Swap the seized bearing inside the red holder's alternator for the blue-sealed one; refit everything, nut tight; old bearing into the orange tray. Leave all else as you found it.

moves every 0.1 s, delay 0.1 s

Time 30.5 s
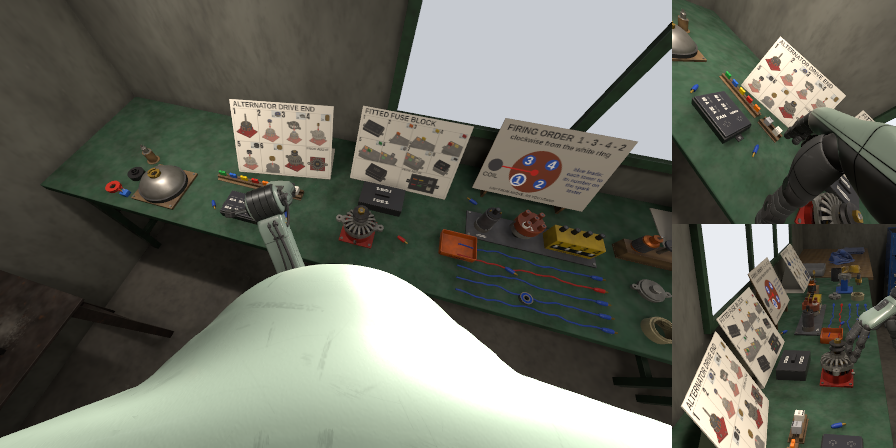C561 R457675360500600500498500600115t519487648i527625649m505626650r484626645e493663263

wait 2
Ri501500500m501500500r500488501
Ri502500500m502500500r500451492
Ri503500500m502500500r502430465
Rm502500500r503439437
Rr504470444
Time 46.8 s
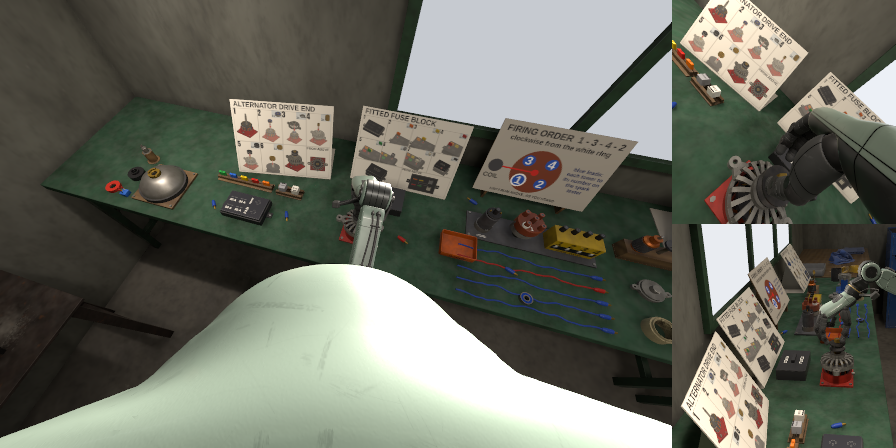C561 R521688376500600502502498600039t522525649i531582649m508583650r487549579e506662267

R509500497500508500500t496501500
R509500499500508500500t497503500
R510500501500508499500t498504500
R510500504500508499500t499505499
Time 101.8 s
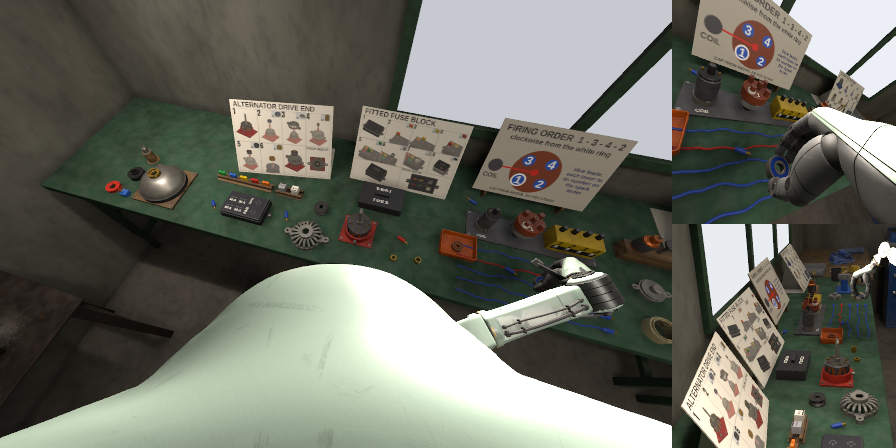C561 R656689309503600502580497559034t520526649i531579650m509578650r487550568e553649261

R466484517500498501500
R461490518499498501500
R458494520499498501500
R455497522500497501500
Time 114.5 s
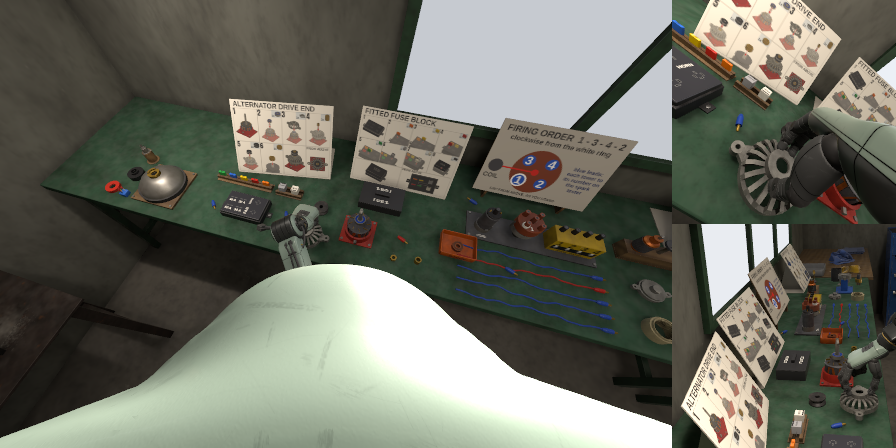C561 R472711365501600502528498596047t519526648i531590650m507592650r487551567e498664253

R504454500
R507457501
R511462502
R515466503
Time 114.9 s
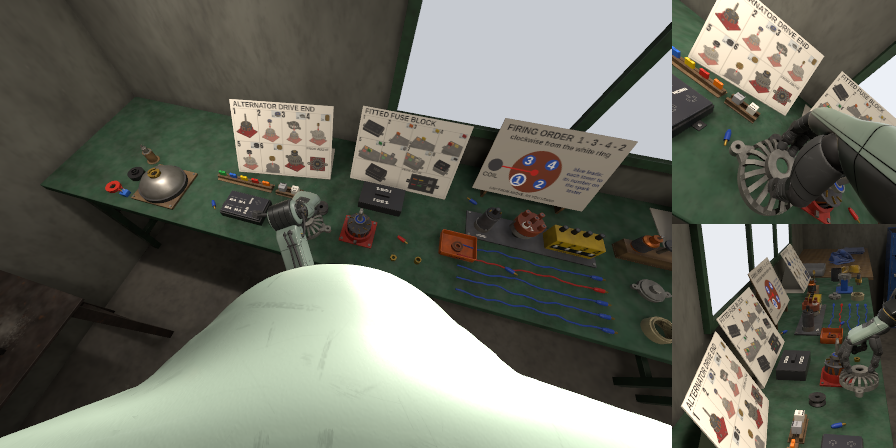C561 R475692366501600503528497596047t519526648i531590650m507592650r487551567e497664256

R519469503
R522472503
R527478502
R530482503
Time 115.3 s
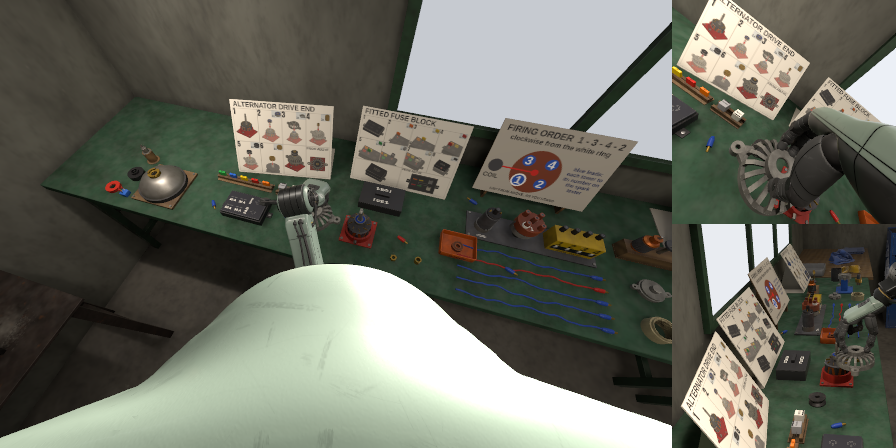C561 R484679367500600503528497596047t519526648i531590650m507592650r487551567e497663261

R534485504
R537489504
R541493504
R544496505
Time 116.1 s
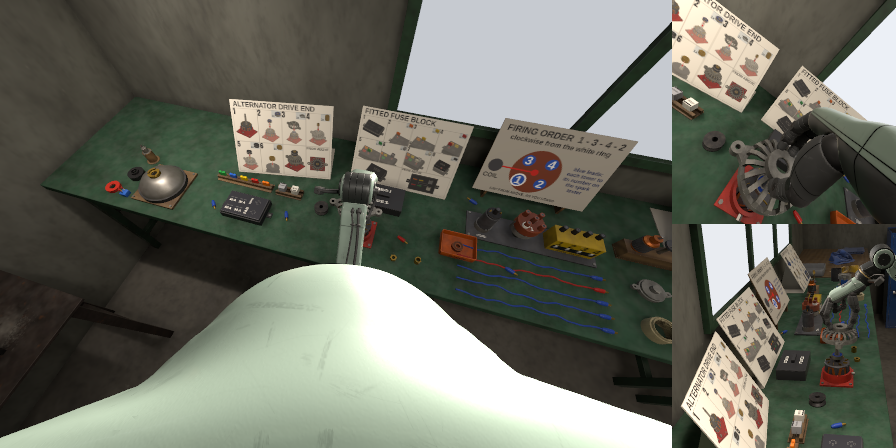C561 R519674371500600502527498596047t519526648i531590650m507592650r487551567e504662266

R511499501
hold
hold
Ri497480495
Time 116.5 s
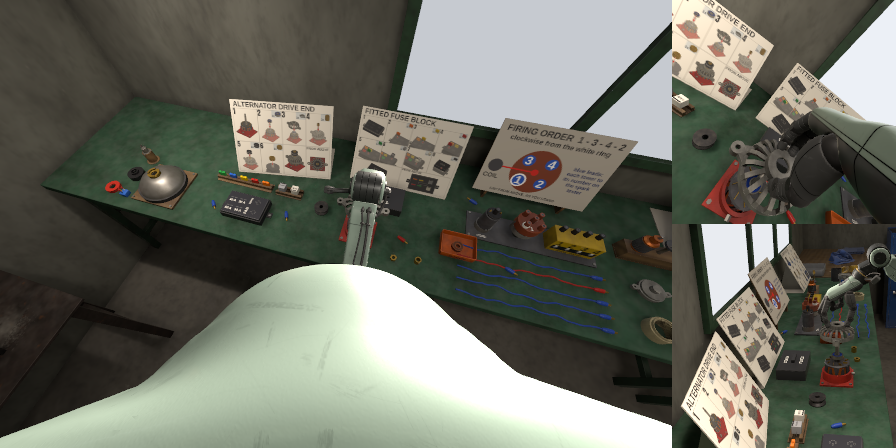C561 R523674371500600502528498596047t519526648i531590650m507592650r487551567e505662267

hold
R500505499
R499515499
R499524499
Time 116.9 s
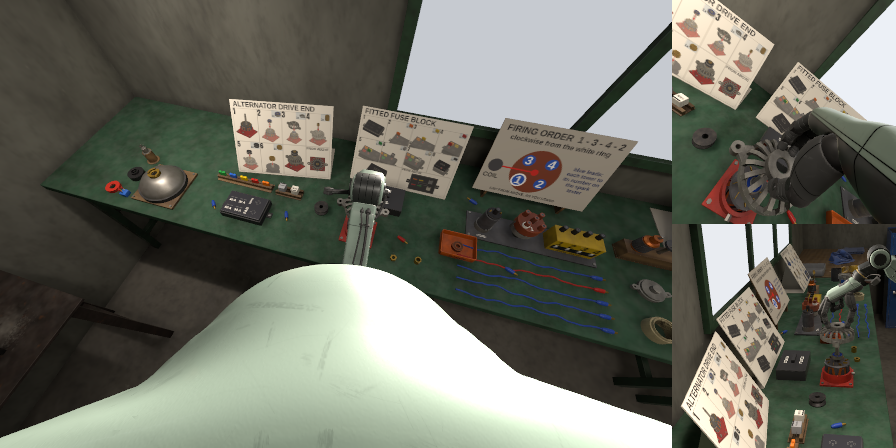C561 R523676371501600502528498596047t519525648i531590650m507592650r487551567e505662267

R500528500
R500529500
R500529499
R500527500
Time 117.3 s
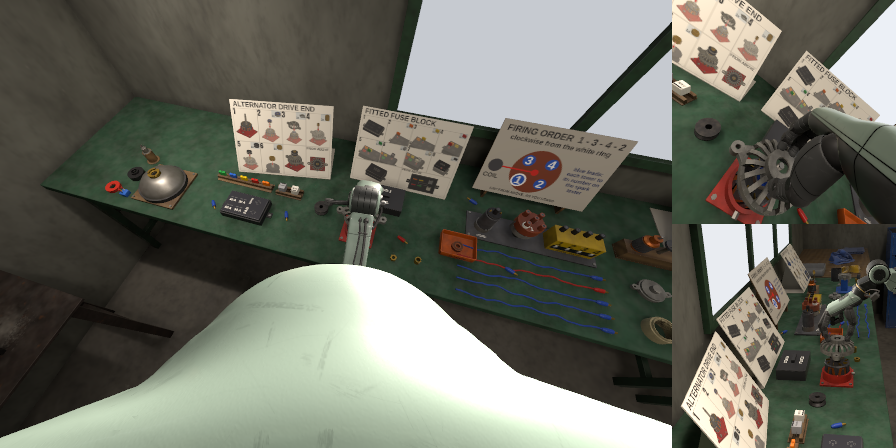C561 R523689371501600502528498596047t519525648i531590650m507592650r487551567e504663261

R500522500
R500516499
R500512499i497481496m501481495
R500510500
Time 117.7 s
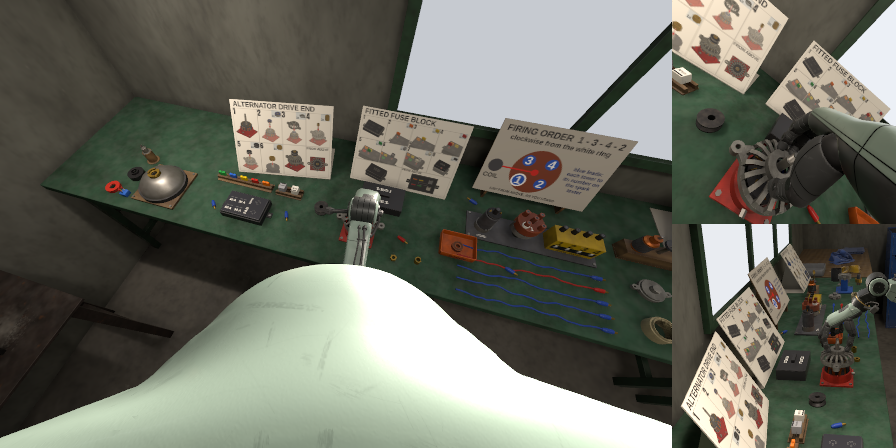C561 R523699371501600502528498596047t519525648i531590650m507592650r487551567e503664258

R500510500
R500508500
hold
hold
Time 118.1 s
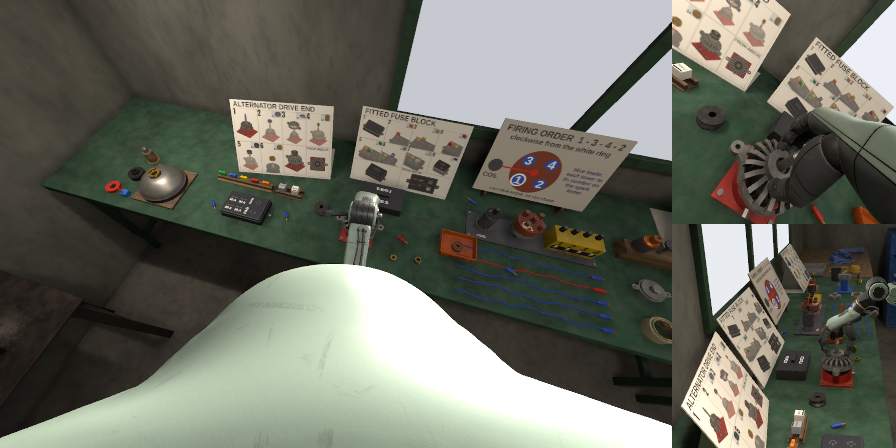C561 R523702371501600502528497596047t519525648i531590650m508592650r487551567e503664257

Rt501520496i499490498m500490498
Rt500499500i500499500m500499500
Ri500501500m500501500
R500502499
Rt500501500i500501500m500501500
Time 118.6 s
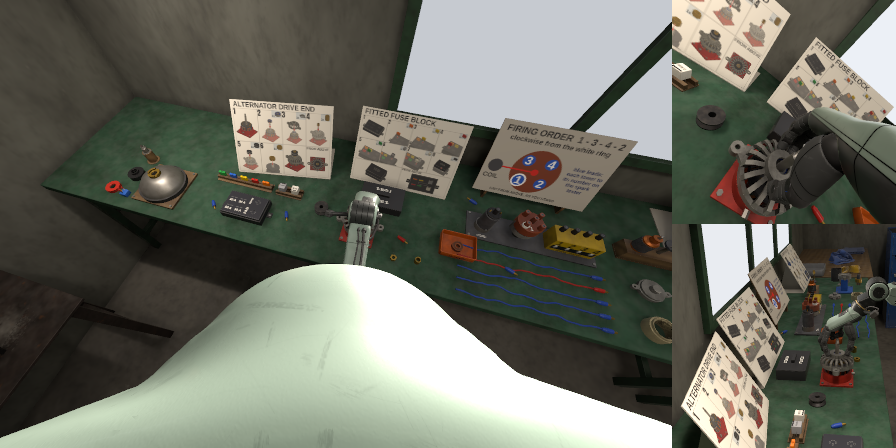C561 R523702371501600503528497596051t519523649i531592650m508593650r487551567e503664257

R500501499t500499500i500501500m500501500
Rt500496500i499505500m500505500r500500501
R500499500t500489500i499509500m500509500r500498506
R500489500t500486500i499510500m501511500
R500477500t500488500i500505500m500505500r500499506
R500465500t500497500i501500500m500500499r500499507
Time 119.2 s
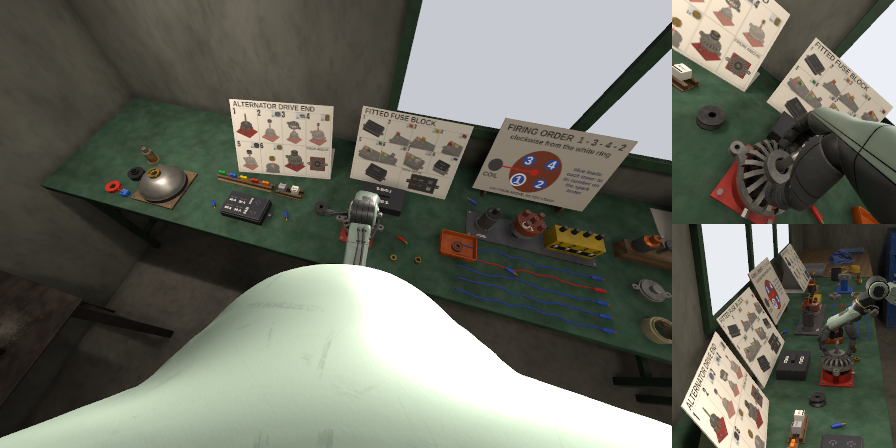C561 R523698371501600502528497596072t519511649i530602650m508603650r487549572e503664258

R502458499t500502500i500498500m500497500r500499506
R511464494t500504500i500498500m500496500
R522476487r500500502
R533488480
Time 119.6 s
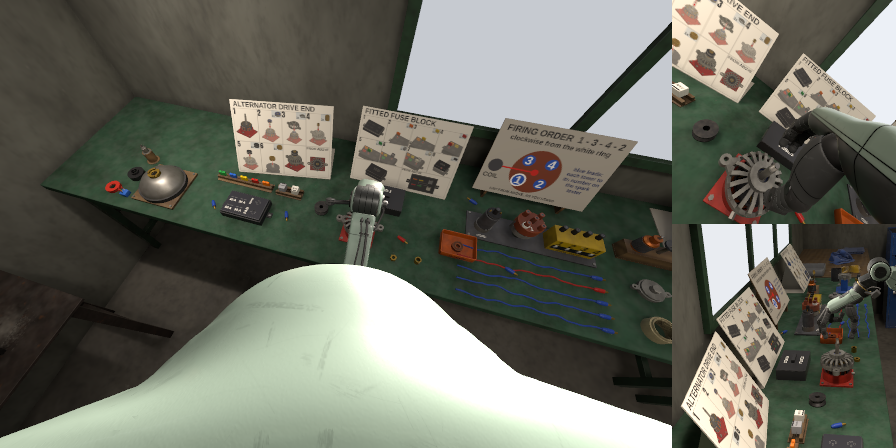C561 R525684370501600503528497596071t519511649i531600650m508601650r487548579e505663261

R540497476
R543500475
R543500475
R542501476
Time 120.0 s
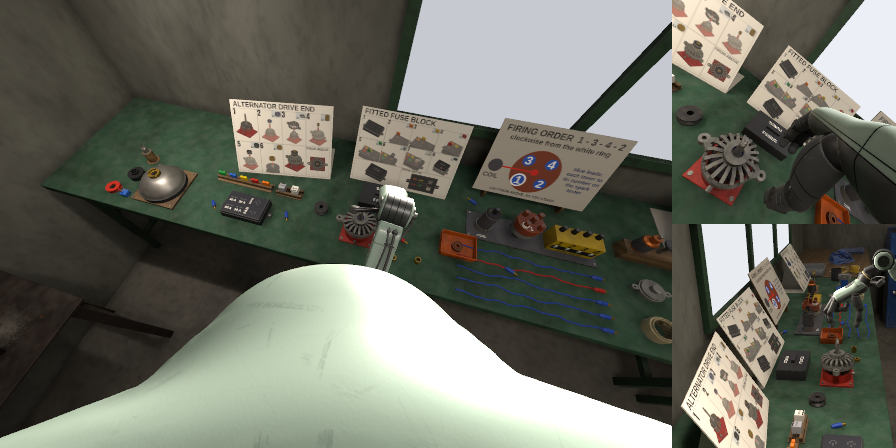C561 R542681360500600503527497596069t519512649i531600650m508600650r487548580e507664258

R541502476
R538505478
R535509480
R530515482
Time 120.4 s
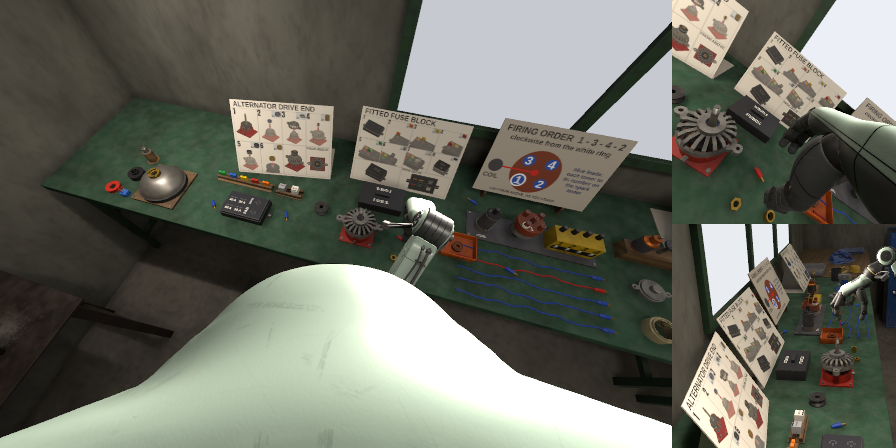C561 R560682349500600503527497596069t519512649i531600650m508600650r487548580e509664256

R526519485
R522524487
R518528489
R514533492
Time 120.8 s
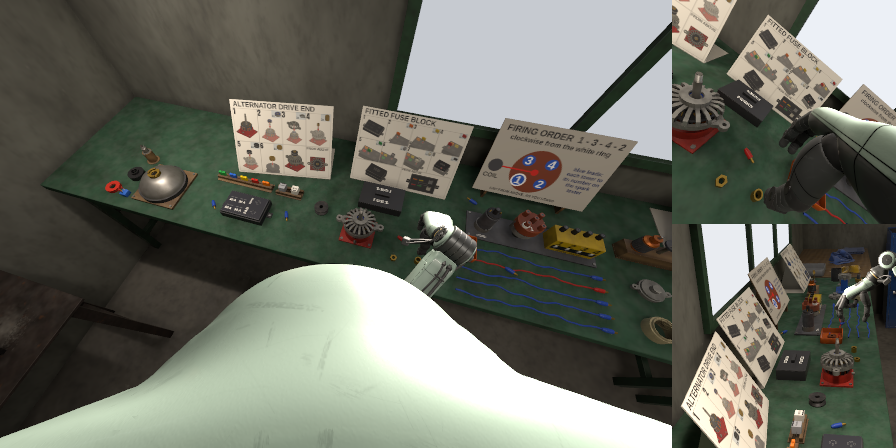C561 R572690342500600502527498596068t519512649i531600650m508600650r487548580e511664254

R510537494
R505540496
R502541498
R501533499
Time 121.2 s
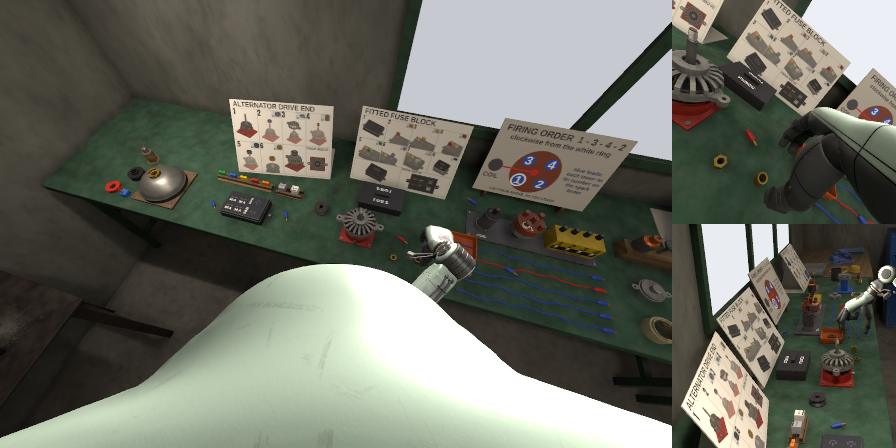C561 R577707339500600502527498596068t519512649i531600650m508600650r487548580e509664252

R500523500
R499512500
R499504500
hold
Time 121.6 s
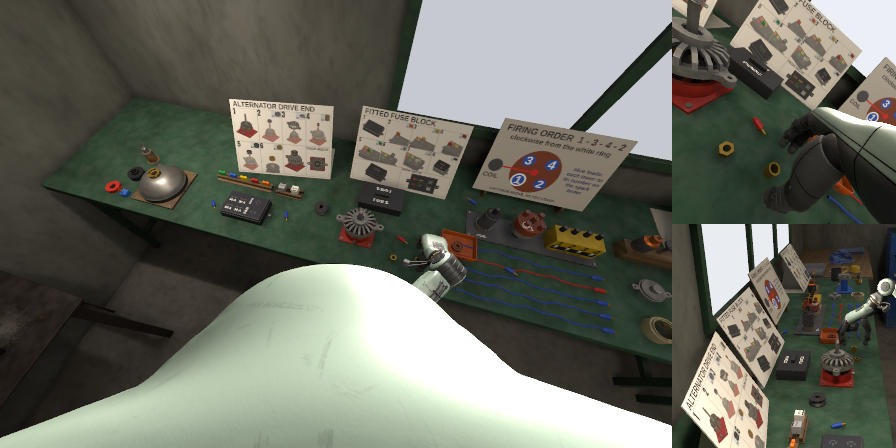C561 R577718339500600502528498596068t519512649i531600650m508600650r487548580e508664251

hold
R499502500t500503500i500497500m500496500
R499504500t500505500i500495500m500495500
R499505500i500495500m500495500
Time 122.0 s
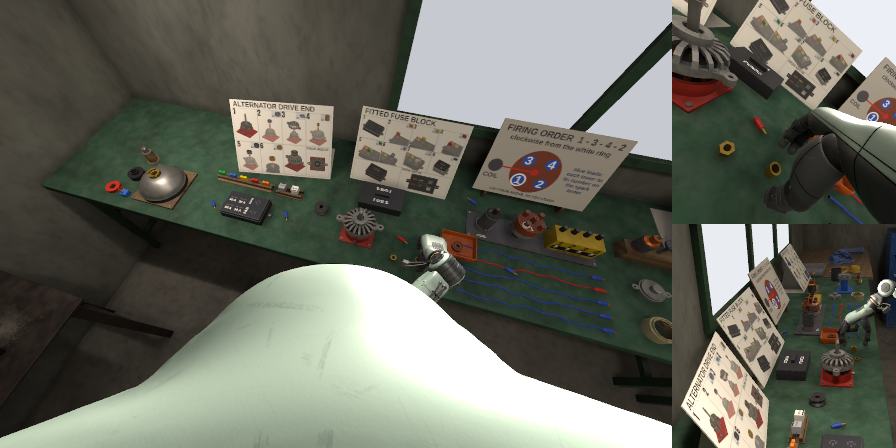C561 R577719339501600502528498596066t519514649i531598650m508598650r487548580e508664251

R499504500t500504500i500495500m500495500
R499504501t500504500i500495500m500495500
R500504501t500504500i500495500m500495500
R500504500t500504500i500495500m500495500
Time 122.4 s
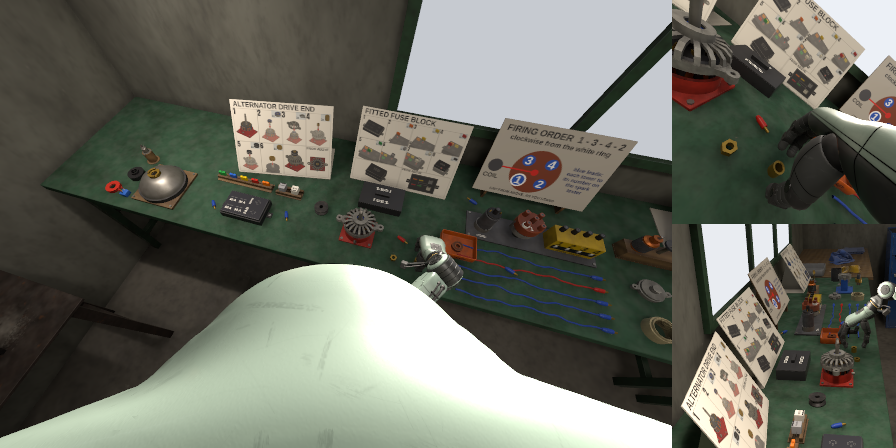C561 R577721339501600502528498596054t519519649i531592650m508591650r487548580e508664251

R500504499t500504500i500495500m500495500
R500503499t500504500i500495500m500495500
R500503500t500504500i500495500m500495500
R500503500500499500500t500504500i500495500m500495500
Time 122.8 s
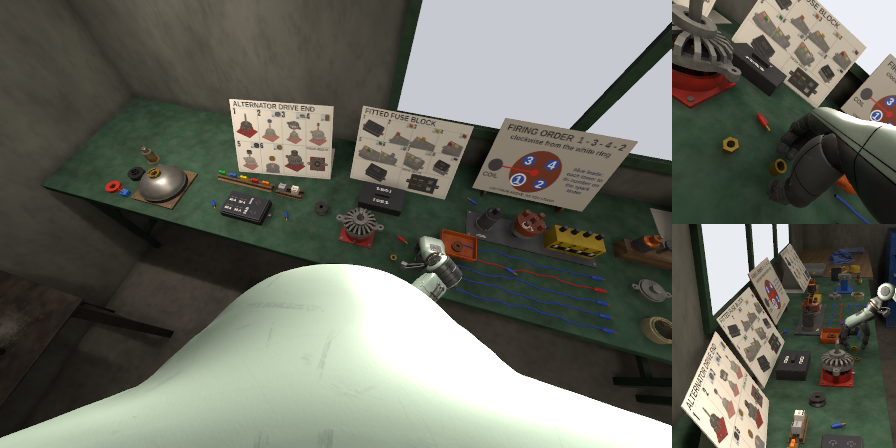C561 R577722339501600502528498596043t520523649i531586650m508585650r487548580e508664251

R500502500t500504500i500495500m500495500
R500502500t500504500i500495500m500495500
R500502500t500505500i500495500m500495500
Rt500505500i500495500m500495500
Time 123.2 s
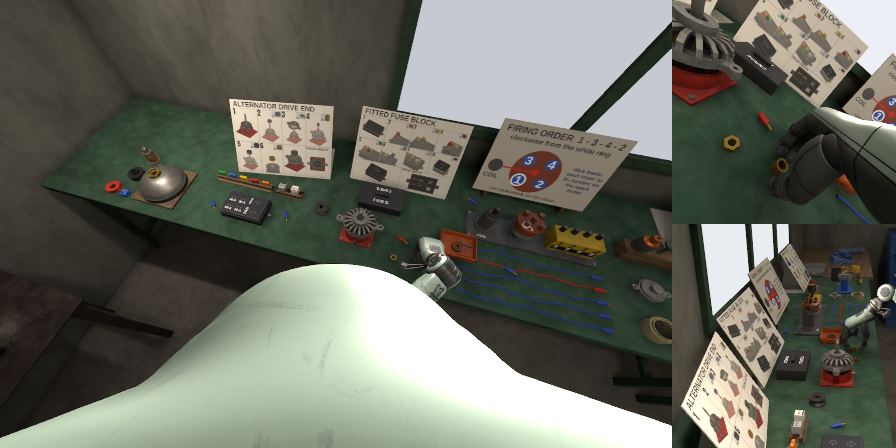C561 R577723339501600502527498596033t520528649i531580650m508579650r487548580e508664251

Rt500505500i500495500m500495500
Rt500505500i500495500m500495500
Rt500505500i500495500m500494500
Rt500505500i500495500m500494500
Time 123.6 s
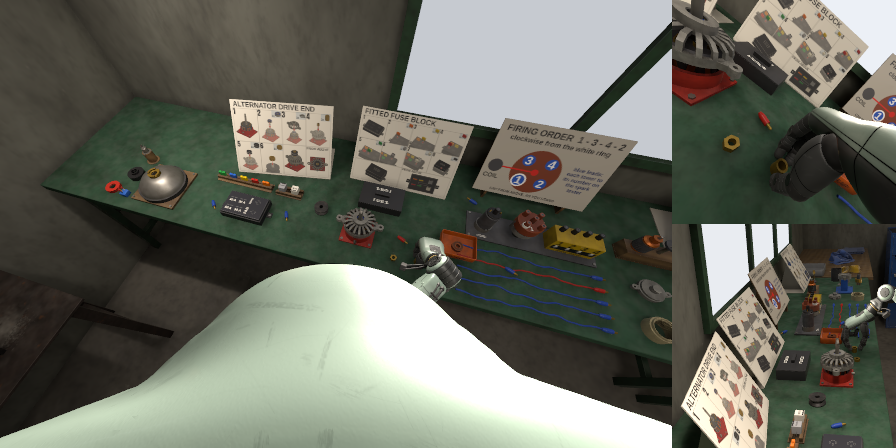C561 R577723339501600502527498596021t520534649i531574650m508573650r487548580e508664251

Rt500505500i500495500m500494500
Rt500502499i500499499m500498499
Rt500507498i499497499m500497498r500500499
Rt501513496i499495498m500494496r500500496
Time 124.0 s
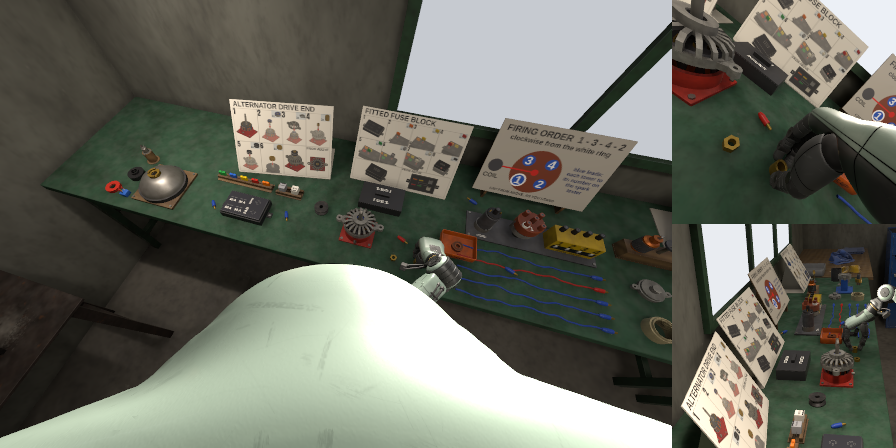C561 R577723339501600502527498596016t520535649i531571650m508570651r487548580e508664251

Rt501517495i499493497m500492496
Rr500500496
Ri499493498r500500497
R500498500r500500497
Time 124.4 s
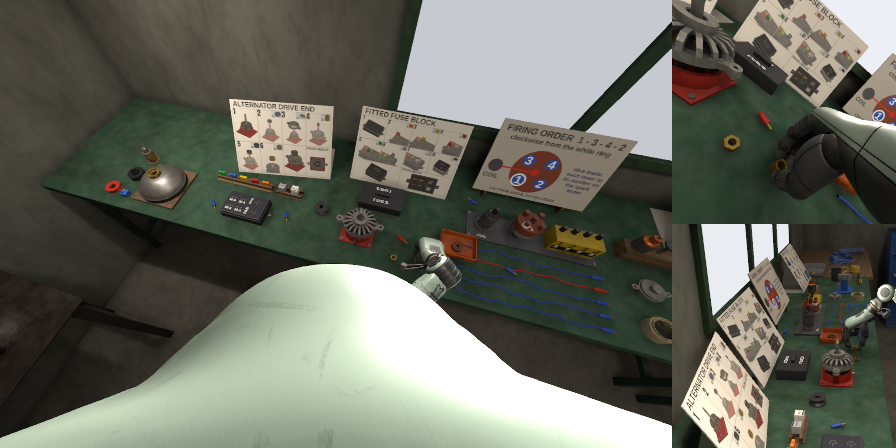C561 R577723339501600502527498596014t520537648i531570649m508569650r487549575e508664251

R500487500r500500497
R500475500r500501497
R499462501
R497454502r500501497
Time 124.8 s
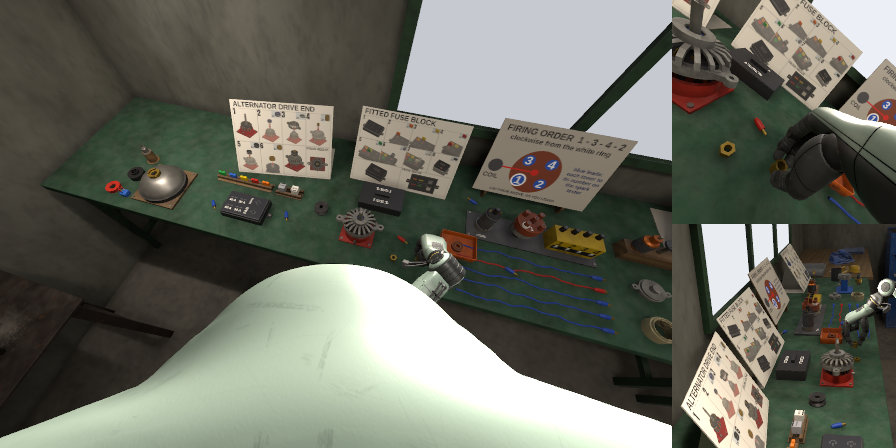C561 R577716339501600502527498596014t520537648i531570650m508569650r487549571e508664251

R494454504
R491458505
R488462508r500501498
R484466511
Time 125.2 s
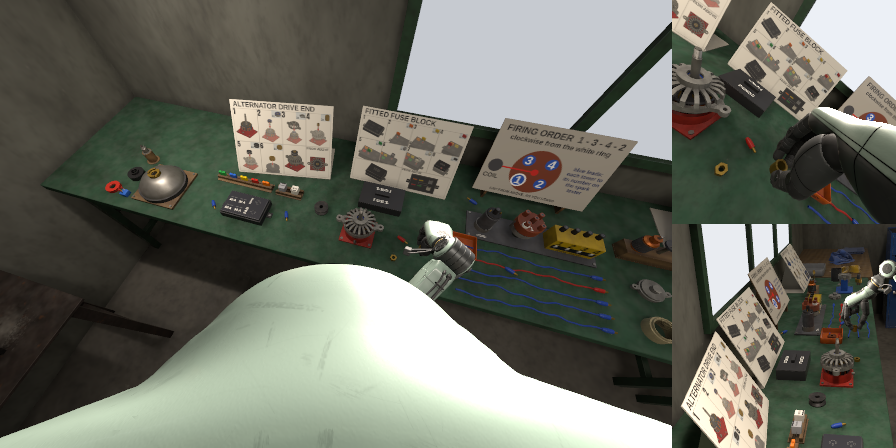C561 R573694341501600503527497596014t520537648i531570650m508569650r487550569e509664253

R479471513
R475476515
R471481517
R468485519
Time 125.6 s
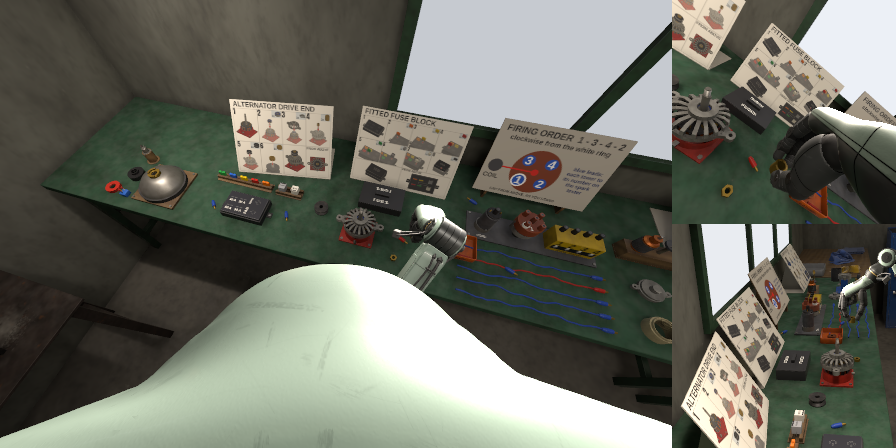C561 R564684347501600502527497596014t520537648i531570650m508569650r487551567e510664255

R464490522
R460494525
R457498526
R455500527
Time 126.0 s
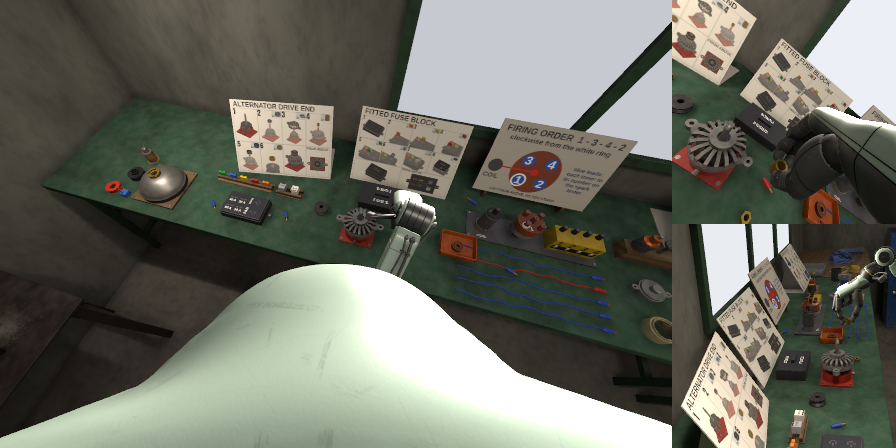C561 R547680357501600502527498596014t520537648i531570650m508569650r487551567e508663258

R456501526
R458501524
R467501519
R477500514
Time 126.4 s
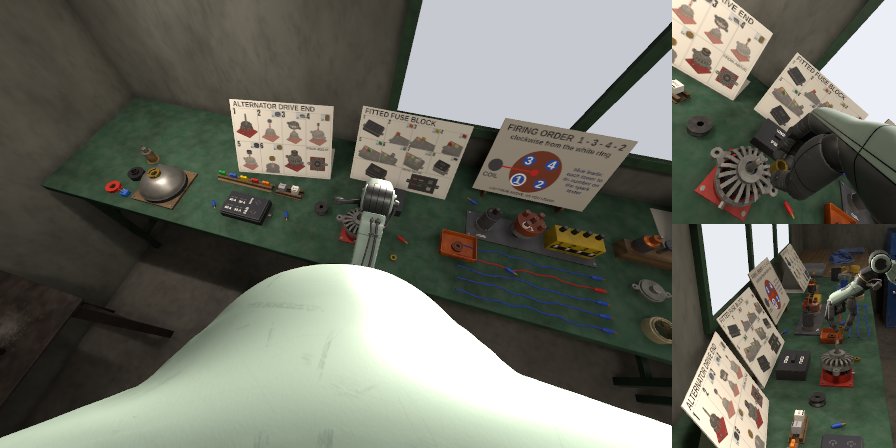C561 R528681368501600502527498596014t520537648i531570650m508569650r487551567e505663262

R488500507
hold
hold
hold
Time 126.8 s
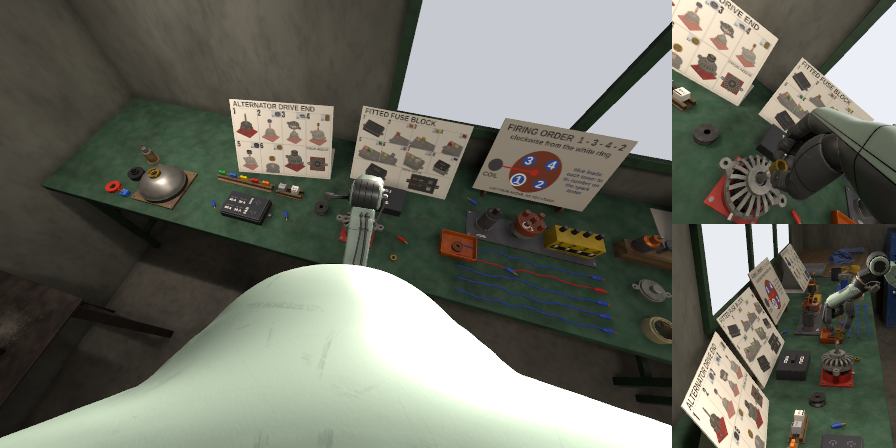C561 R523681371501600502527498596014t520537648i531570650m508569650r487551567e505663264

R501503501
R501507502
R501508501
R501507500
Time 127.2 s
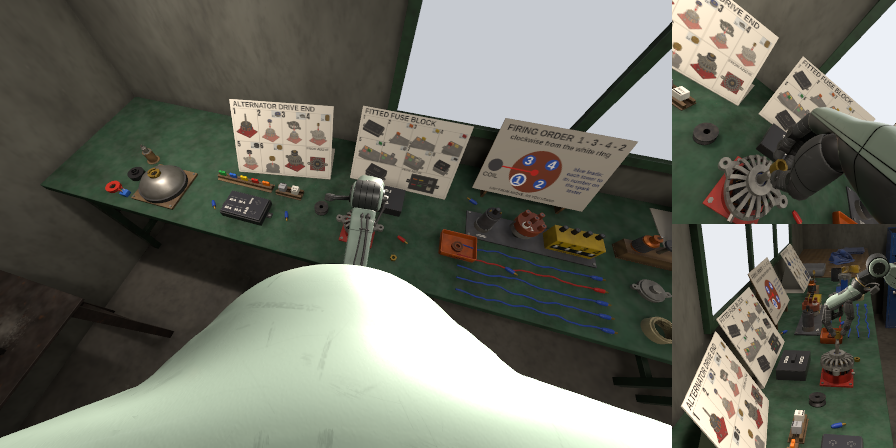C561 R523683372501600502527498596014t520537648i531570650m508569650r487551567e505663264

hold
hold
hold
R499509500
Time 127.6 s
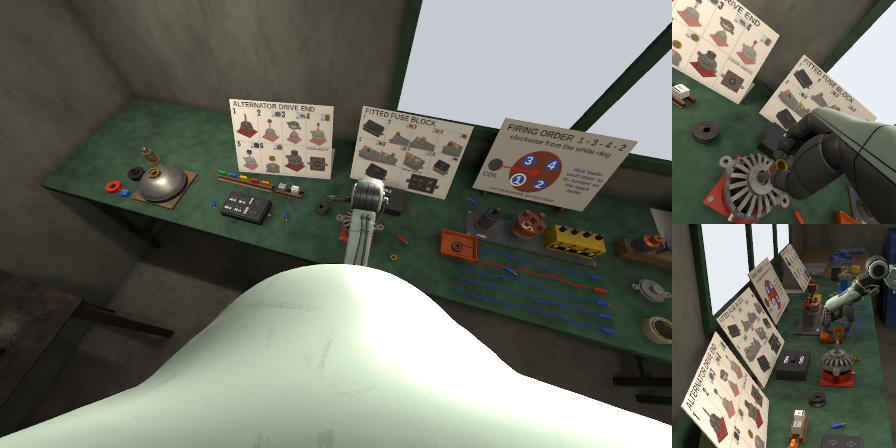C561 R524684372501600502527498596014t520537648i531570650m508569650r487551567e504663263

R500517500
R500521499
R500521499
R500519500
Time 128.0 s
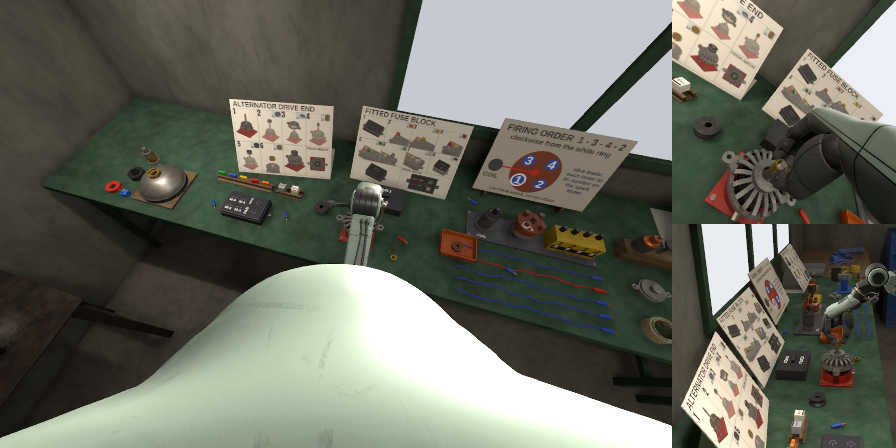C561 R524691372501600502527498596014t520537648i531570650m508570650r487551567e504663261

R500516500
R500512499
R500509499
R499505500
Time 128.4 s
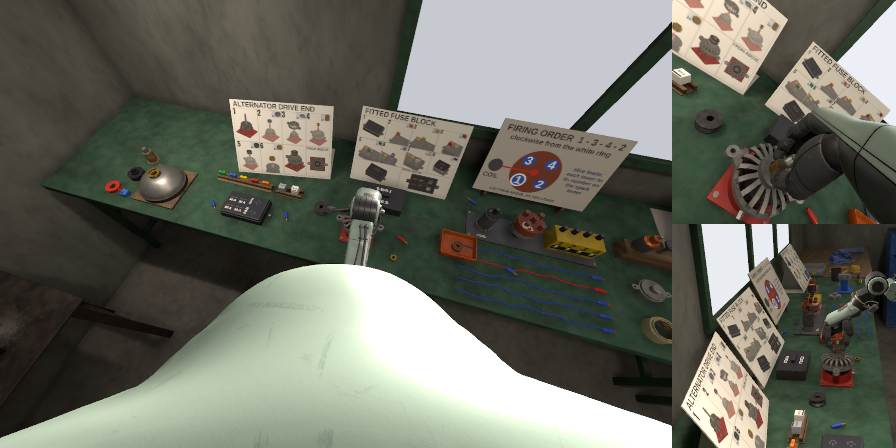C561 R524698372501600502527498596014t520537648i531570650m508570650r487551567e504664258

R499502500t501515496i498492497r500501500
hold
hold
R500501500t501508499i499496499m500496499
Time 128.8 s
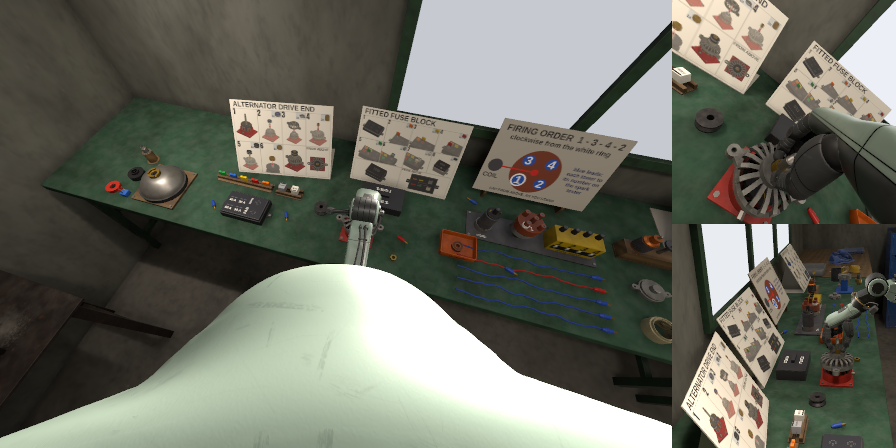C561 R524698372501600502527498596014t520537648i531570650m508570650r487552567e503664258

R500500500t500501500i501500500m500499500r500499500
Rt500499500i500501500m500501500
Ri500501500
R500500499t500499500m500501500
Rt500499500i500501500m500501500
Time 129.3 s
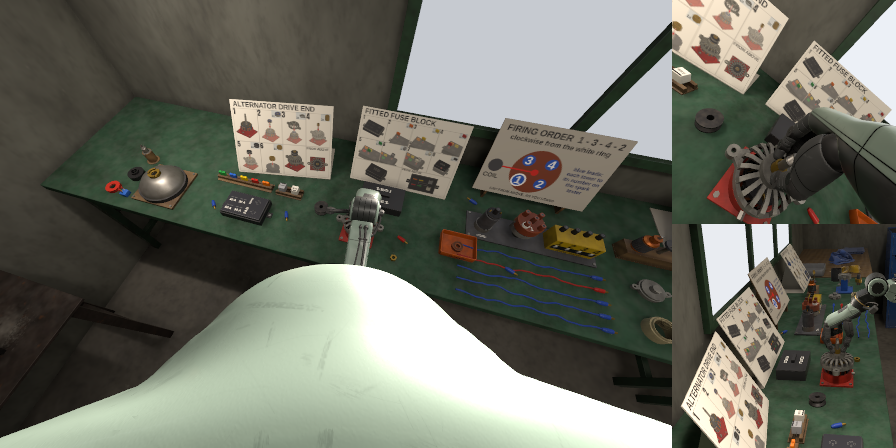C561 R524698372501600502527498596017t520535649i531572650m508572650r487551567e504664258

R500499500t500495500i500505500m500505500r500500501
R500497500t500490500i500512500m500513499r500498506
R500488500t500487500i499515500m500516499
R499477500t500488500i500513500m500513500r500499507
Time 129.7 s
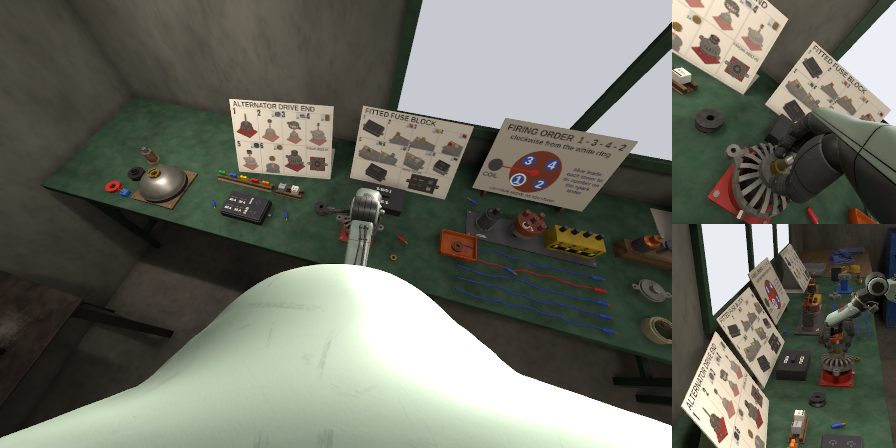C561 R524697371501600502527498596032t520529649i531580650m508580650r487549571e504664258

R498466502t500490500i500511500m500510500r500500507
R495462504t500490500i500510500m500509500r500500506
R483472512t500489500i500510500m500510500
R470487521t500488500i500511500m500511500
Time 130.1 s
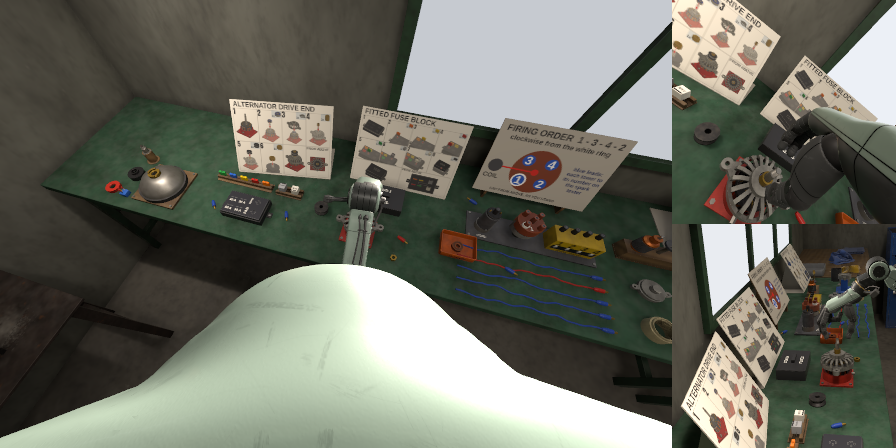C561 R522683373501600503527497596060t520516649i531595650m508594650r487549579e504663263

R462496526t500488500i500511500m500511500
R460499528t500493500
R460501527t500497500
R463505525t500501500
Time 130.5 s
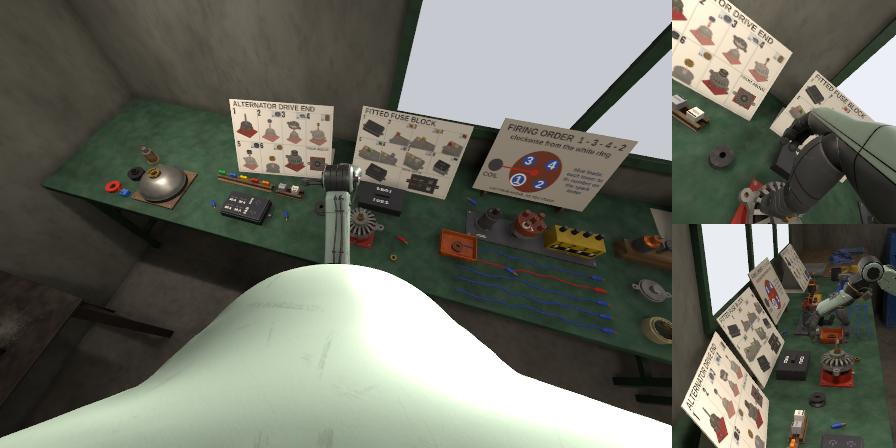C561 R505681385501600502527498596084t520503649i531606650m509606650r487549579e502660273

R468511522
R472516519
R477522515
R483528512
